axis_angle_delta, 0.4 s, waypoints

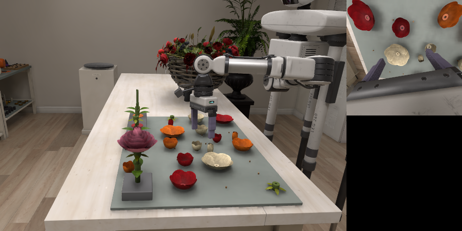R 697 224 1033, -1 12 -99, 9 -99 -12, 110. Base. Camera 1053 999 1381, -29 -90 -33, -96 29 4

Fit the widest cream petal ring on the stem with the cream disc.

position: -3.9 4.1 -6.3; rotation: 0.42 0.11 0.90 3.9
base: 0.0 0.0 0.0
